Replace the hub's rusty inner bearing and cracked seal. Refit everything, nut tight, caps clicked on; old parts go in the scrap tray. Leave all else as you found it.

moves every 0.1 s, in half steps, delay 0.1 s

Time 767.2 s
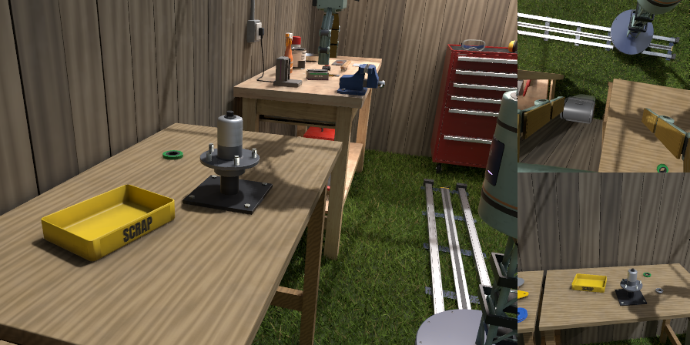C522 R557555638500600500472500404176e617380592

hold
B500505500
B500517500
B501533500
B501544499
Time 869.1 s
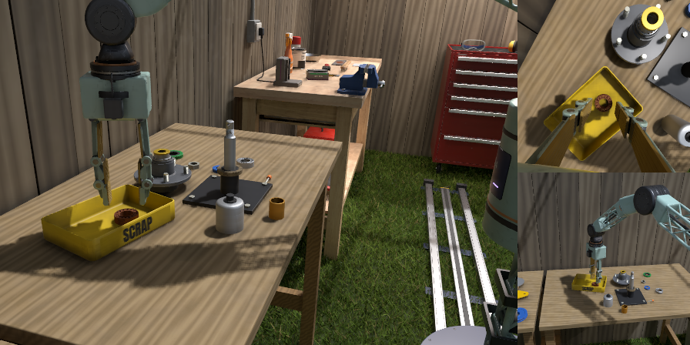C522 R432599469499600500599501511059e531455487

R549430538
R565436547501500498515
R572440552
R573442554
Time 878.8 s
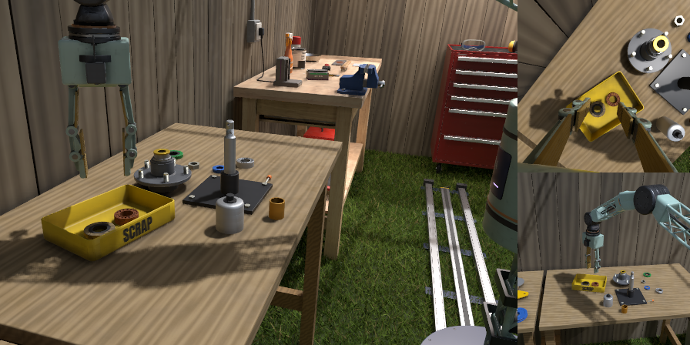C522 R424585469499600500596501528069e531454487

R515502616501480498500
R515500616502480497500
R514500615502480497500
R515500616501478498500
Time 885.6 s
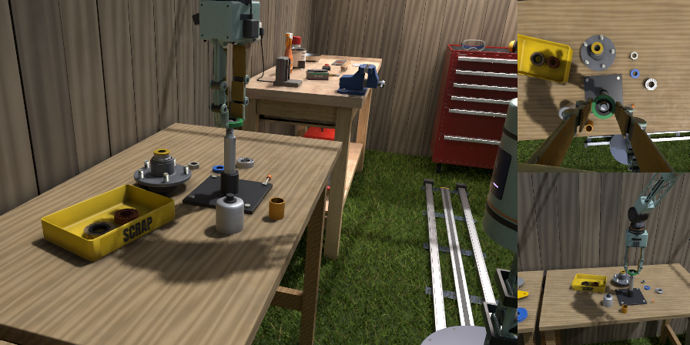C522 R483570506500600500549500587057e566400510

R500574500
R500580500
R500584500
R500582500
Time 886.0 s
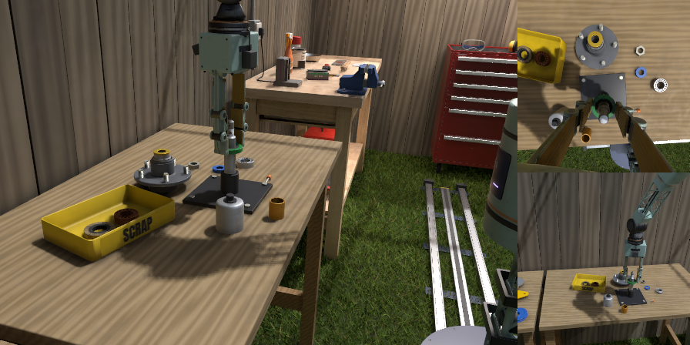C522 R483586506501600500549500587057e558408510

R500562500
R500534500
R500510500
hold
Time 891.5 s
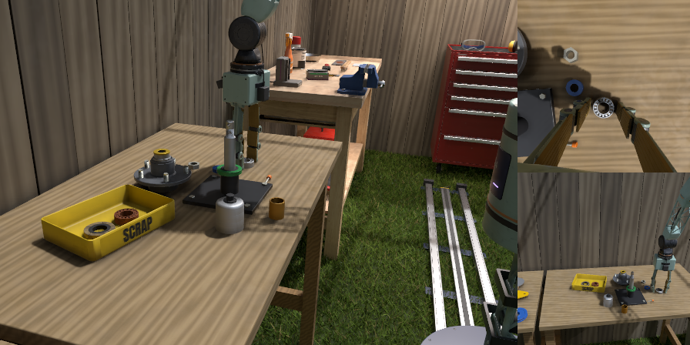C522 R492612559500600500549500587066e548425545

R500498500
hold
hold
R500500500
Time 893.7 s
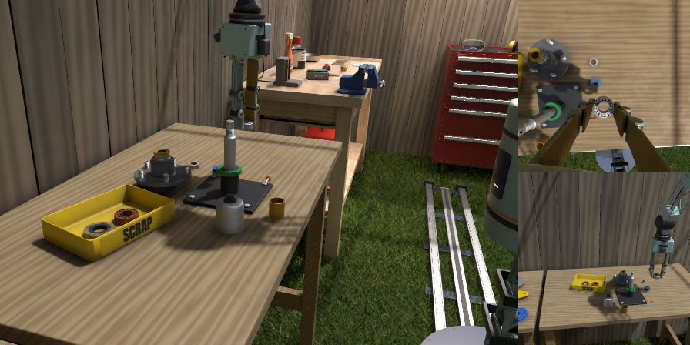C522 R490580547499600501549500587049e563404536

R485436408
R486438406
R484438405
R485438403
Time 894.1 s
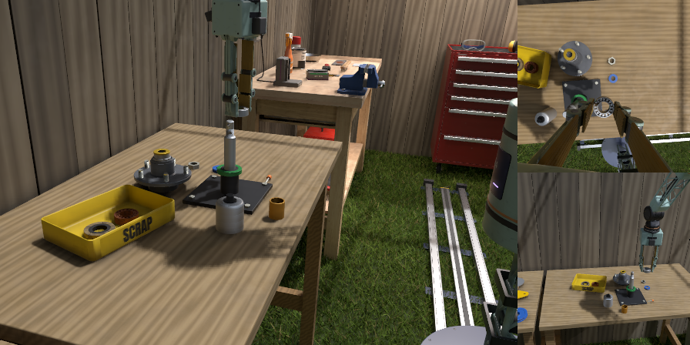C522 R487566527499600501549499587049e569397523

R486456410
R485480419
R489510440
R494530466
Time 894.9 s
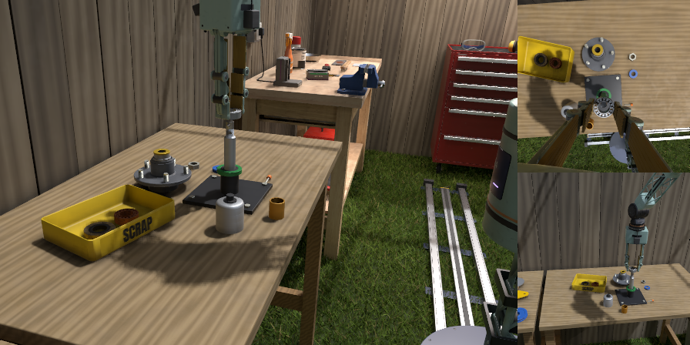C522 R483563506500600500549500587049e569397510

hold
hold
R500518500
R500540500
R500560500
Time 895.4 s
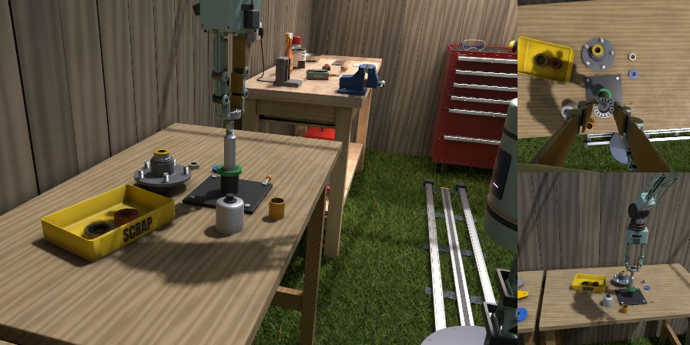C522 R484564506500600500549500587049e568398510

R502566501
R500570500
R500572500
R500576500
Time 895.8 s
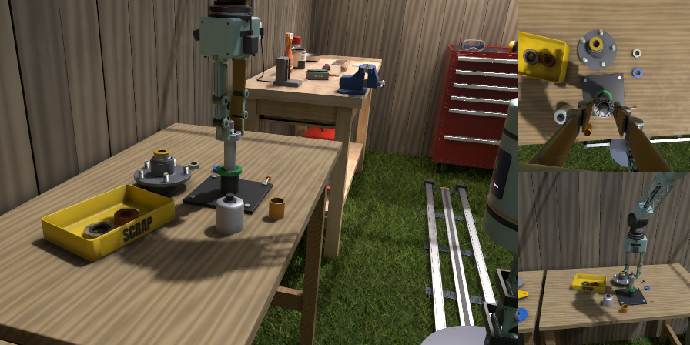C522 R483578506501600500549500587049e561405510

R500574500
R500556500
R500530500
R500510500
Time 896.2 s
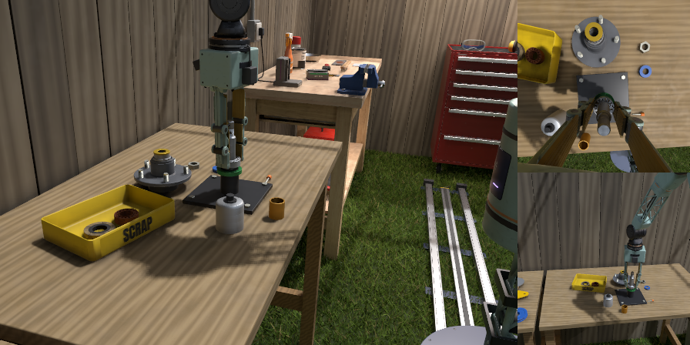C522 R483593506501600500549500587049e553414509

hold
hold
R502502501500500500513
hold
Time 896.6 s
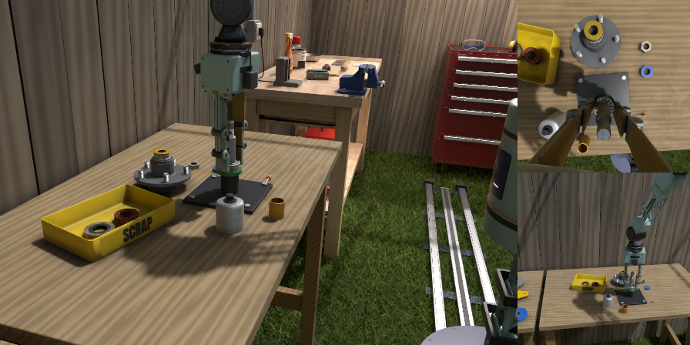C522 R483595506500600500549500587049e553414509

hold
R500500500
hold
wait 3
R500488500
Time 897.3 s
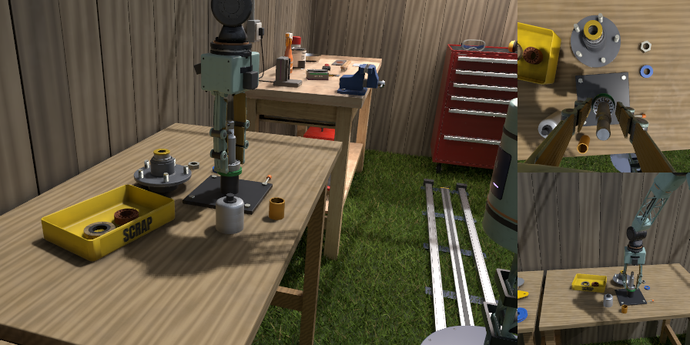C522 R484595506500600500549500587062e553414509

R500472500
R500446500
R500428500
R500414500
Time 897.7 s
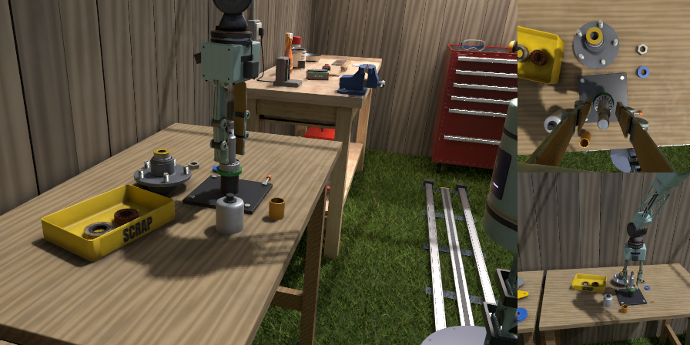C522 R483587506499600500549500587062e556411509

R500410500
R500414500
R501422498499500497488
R508444491
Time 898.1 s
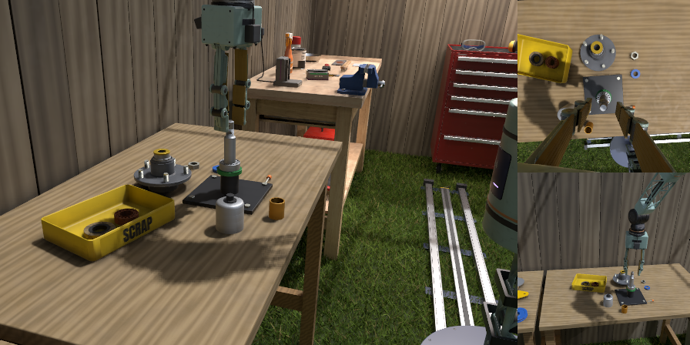C522 R484568506499600500549500587062e566400510

R516474481
R532518465
R544552454
R555572446
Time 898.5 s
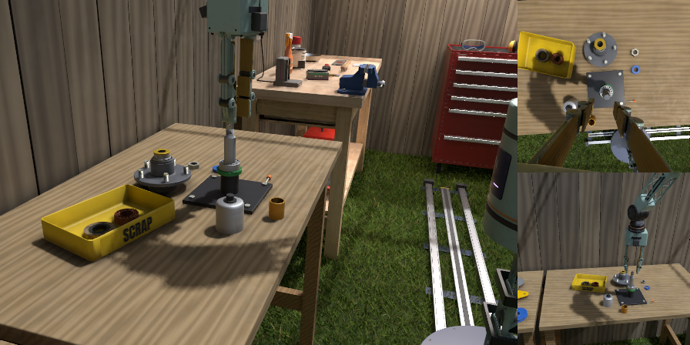C522 R487564502499600500549500587050e570396508

R556574445
R556574445
R556576445
R555574446
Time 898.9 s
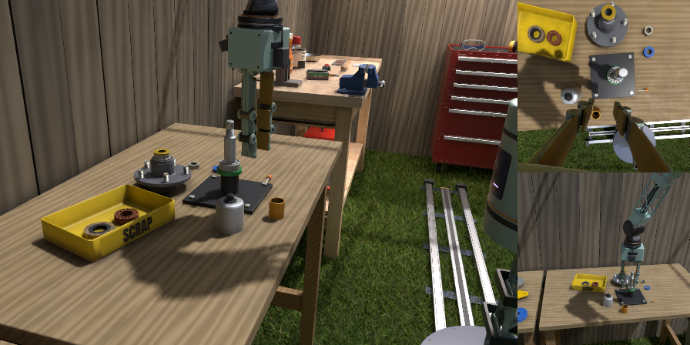C522 R500582489500600501549500587050e567400500

R552570447
R540556459
R528536472
R514516488
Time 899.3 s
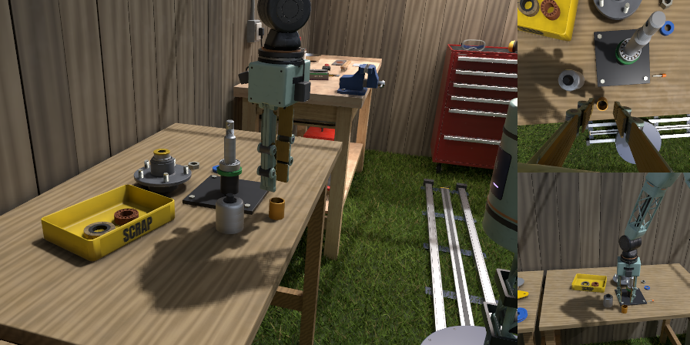C522 R510596479500600501549499587050e563405491

hold
hold
hold
hold
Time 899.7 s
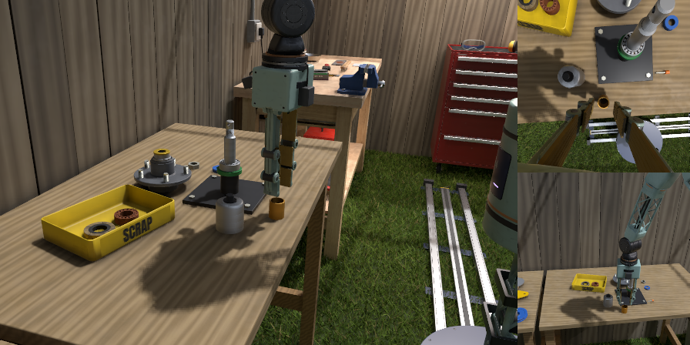C522 R511597479500600500549500587050e562406490

hold
R500514500
R500528500
R498546499
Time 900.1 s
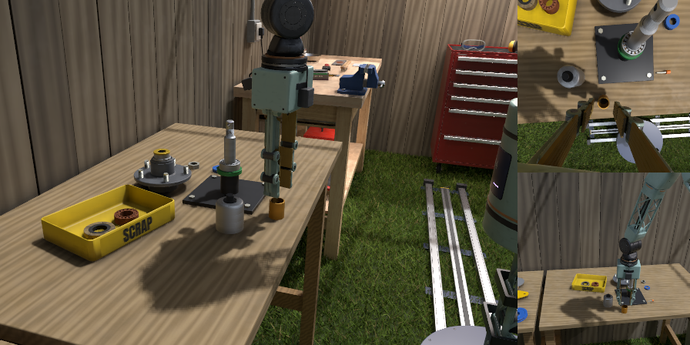C522 R511598479500600500549500587050e562407490

R500552500
R500546500
R500532500
R500514500
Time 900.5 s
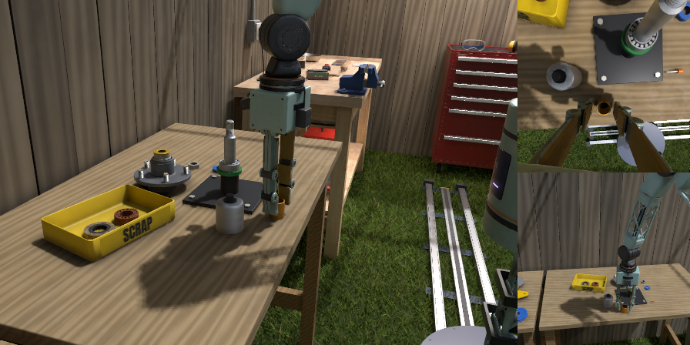C522 R511608478501600500549500587050e556414488

hold
hold
R500500500500500500460
R500500500500500500460
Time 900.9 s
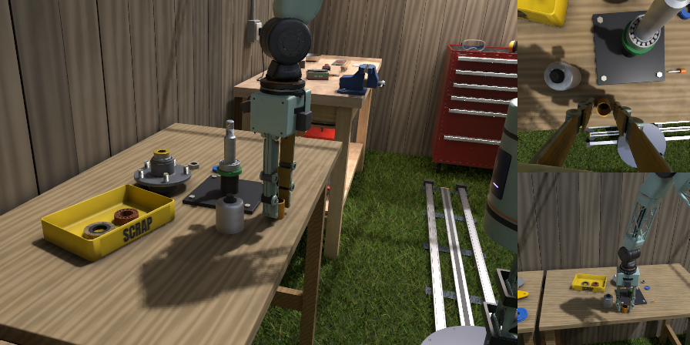C522 R511609479500600500549500587050e555415488

R500500500500500500460
R500500500500500500460
R500500500500500500467
hold
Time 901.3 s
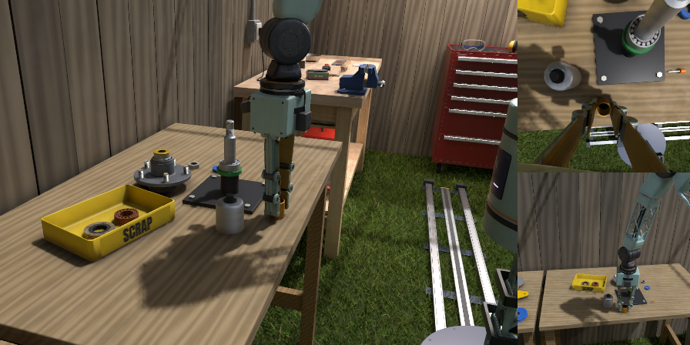C522 R511609479500600500549500587033e555415488

R500498500
R500486500
R500468500
R499436502
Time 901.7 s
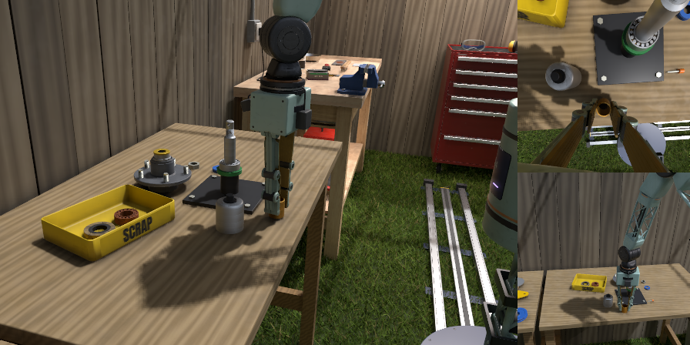C522 R511608479500600500549500587033e555415488

R495410504
R487396513
R477396524
R464404537
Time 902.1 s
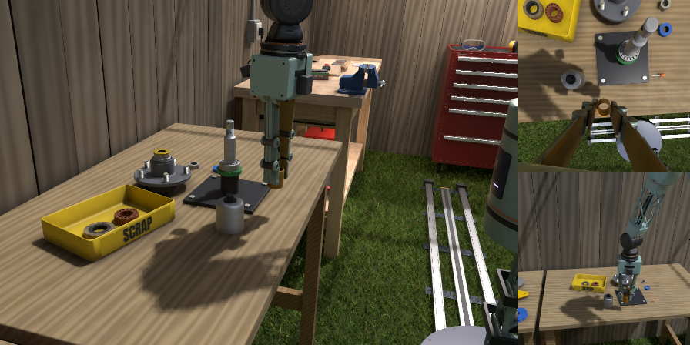C522 R509589480499600500549501587033e565403491

R454412547
R444420555
R437428560
R436430562
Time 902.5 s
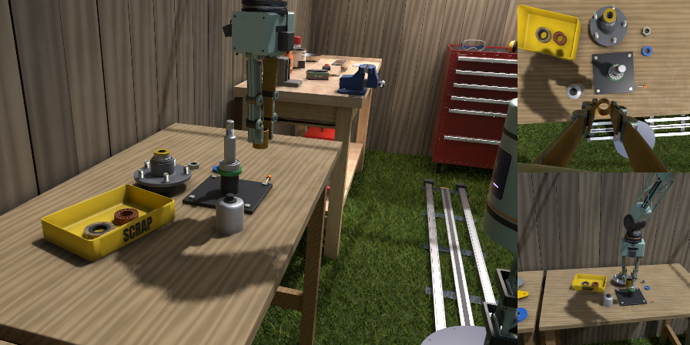C522 R499570490500600499549501587033e573395500

R437434563
R443450557
R452470550
R465502535
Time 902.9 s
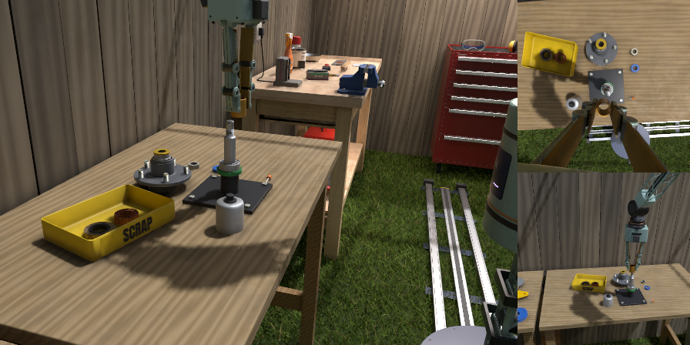C522 R487558503501600499549501587033e573393508

R483520518
R492520505
hold
hold
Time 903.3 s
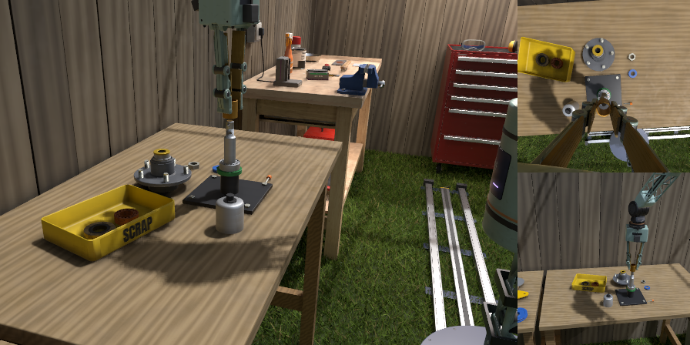C522 R483561506501600500549500587033e570396510

R500500500
hold
hold
R498516499
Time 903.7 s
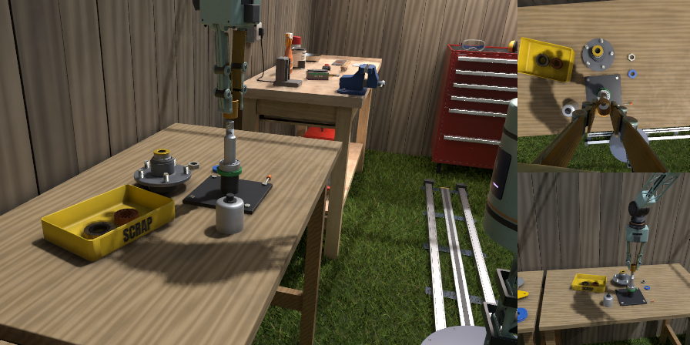C522 R484561506500600500549500587033e570396510

R498534499
R498554499
R502562501
R500564500
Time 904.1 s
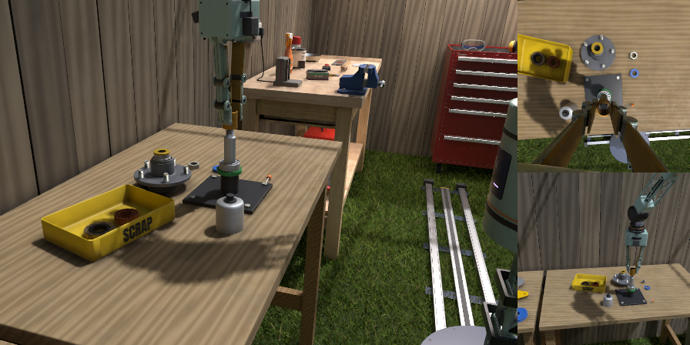C522 R483569506501600500549500587033e566399510

R500562500
R500562500
R502564501
R502548501
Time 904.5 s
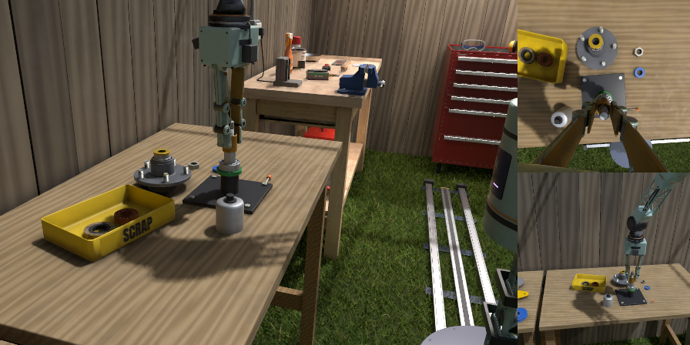C522 R483583506501600500549500587033e559407510

R500526500
R500508500
hold
hold
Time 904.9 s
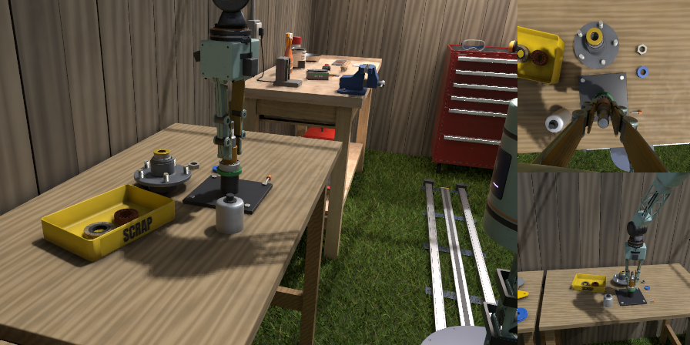C522 R483588506500600500549500587033e556410510

R500502500500500500513
hold
hold
hold
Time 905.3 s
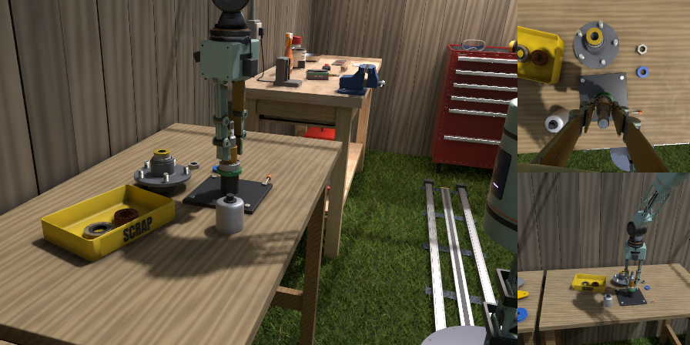C522 R483588506500600500549500587046e556410510

hold
hold
R500486500
R500466500
R500438500
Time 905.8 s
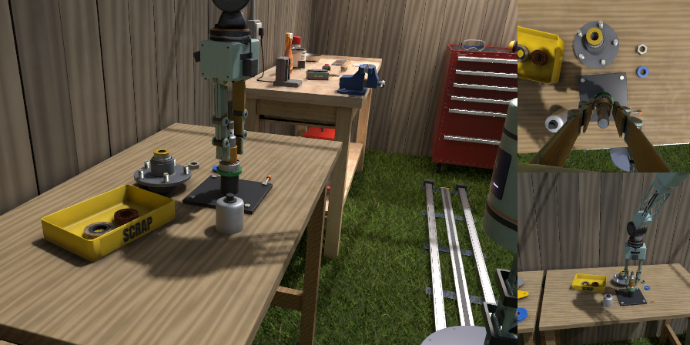C522 R483587506500600500549500587046e557410510

R500418500
R500406500
R498410499500502500500
R486434504501510498500
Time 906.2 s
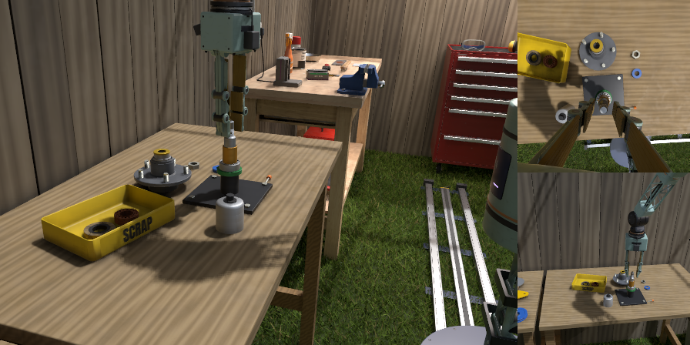C522 R484571506499600500549500587046e565401510

R473466507499520497523
R446506512499526497500
R430532517499528497500
R416548520500526500500
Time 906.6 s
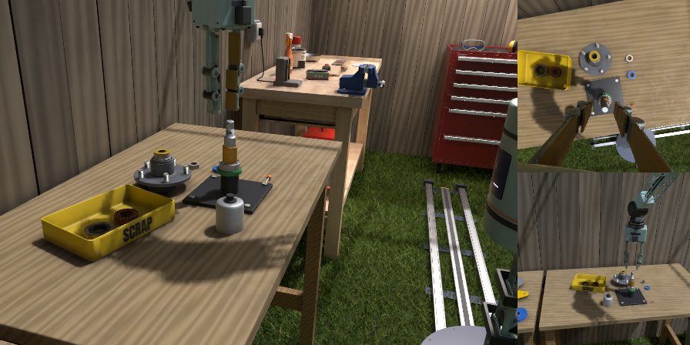C522 R479562507499600500557501582052e566399511

R413552521500526500500
R413552521501526503500
R412554520501526503500
R416552520501526505500
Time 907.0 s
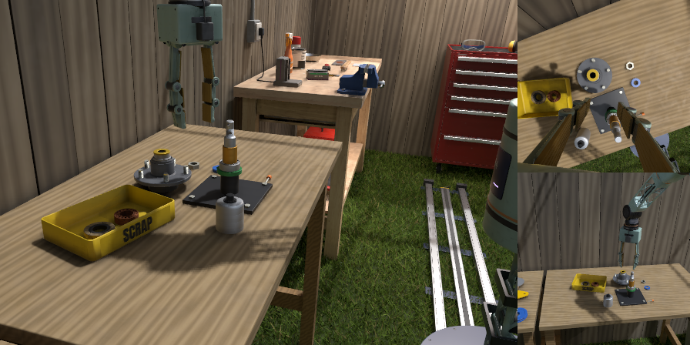C522 R460572512502600500574499568069e552415514

R421548521501526505500
R440538516501526505500
R459526511500524507500
R479512504500516507500
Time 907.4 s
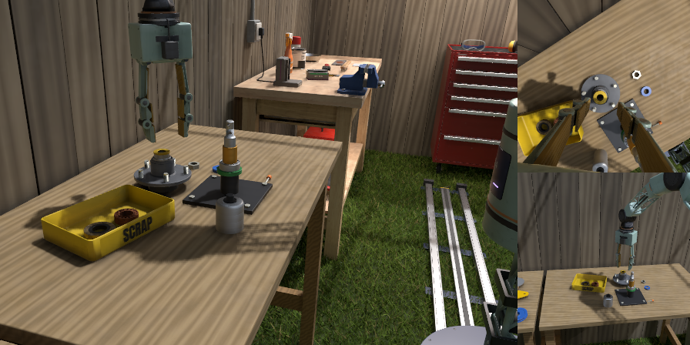C522 R445581516503600500584498554069e540431516

hold
hold
hold
R500524500
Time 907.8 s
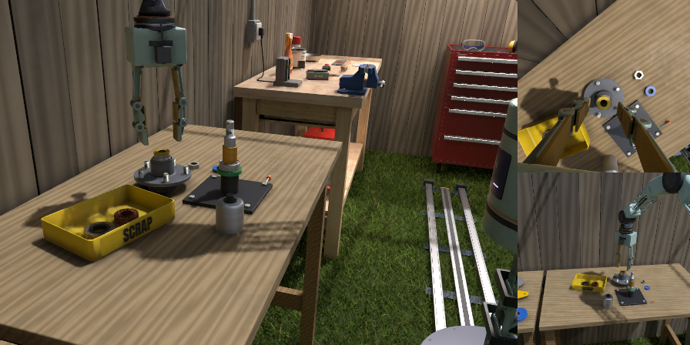C522 R442583517501600500589500546069e539433516

R500548500
R500562500
R499554502
R500532500
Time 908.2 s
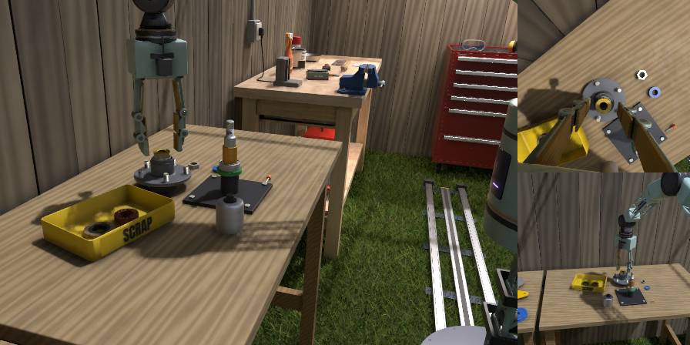C522 R442591517500600500589500546069e537437516

hold
hold
hold
R500520500
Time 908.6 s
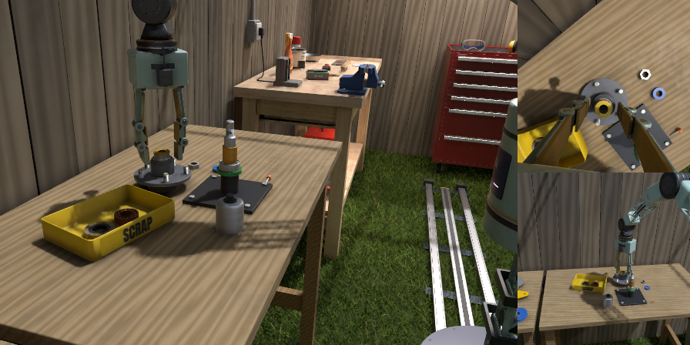C522 R442595517500600500589500546069e536439516

R500536500
R500536500
R500520500
hold
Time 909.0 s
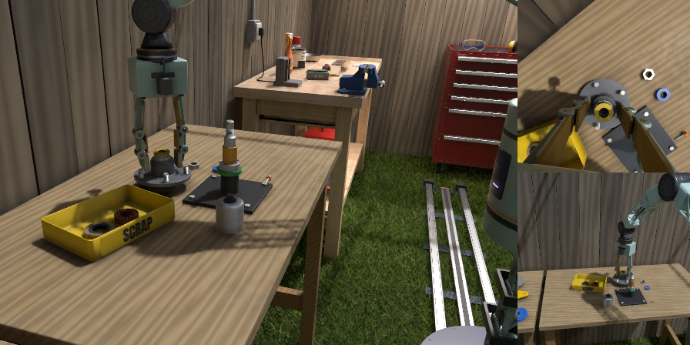C522 R442601517500600500589500546069e534443516

R500502500
hold
R500500500500500500460
R499500502500500500460
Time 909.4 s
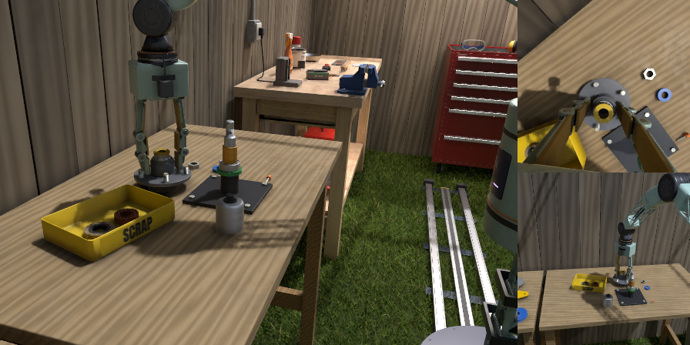C522 R442602517500600500589500546069e534443516

R500500500500500500460
hold
R500500500500500500460
R500500500500500500490
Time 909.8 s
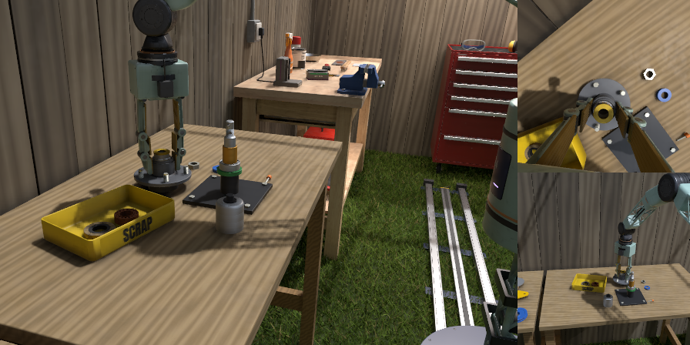C522 R442602517500600500589500546056e534443516

R500500500500500500490
R500494500500500500490
R500486500
R500472500
R500454500
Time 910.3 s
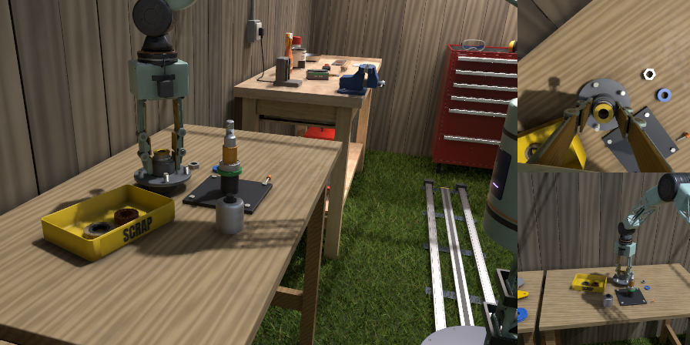C522 R442602517500600500589500546055e534443516

R498420499
R500386500
R505372499
R514376496
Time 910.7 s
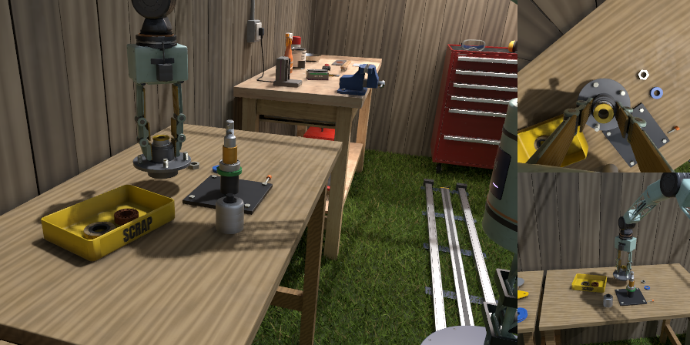C522 R442589517500600500589500546055e538436516

R527394493
R543400490
R564408486
R576418482
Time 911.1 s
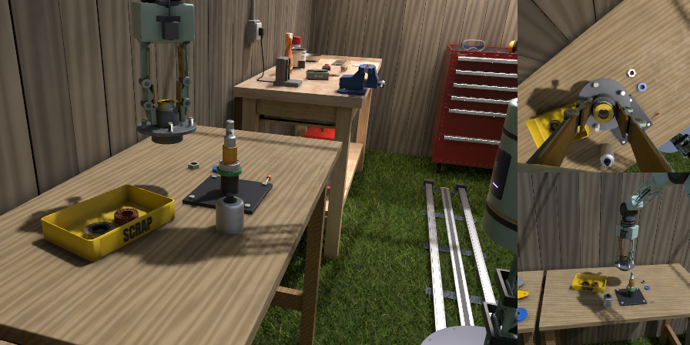C522 R447568515499600500589501546055e548420515

R586430481
R589434478
R589438478
R589442478
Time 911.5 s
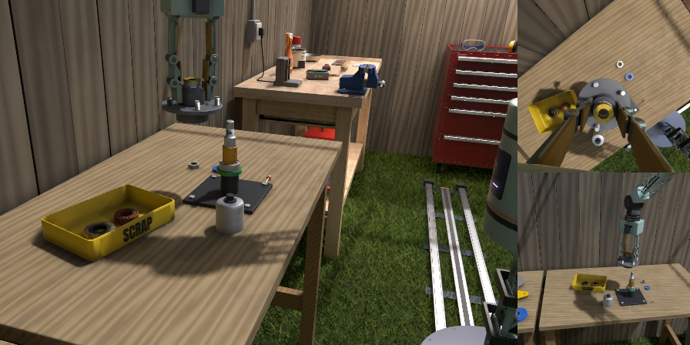C522 R464555511498600500589502546055e563403513

R581460480
R569478485
R543502490
R521512496
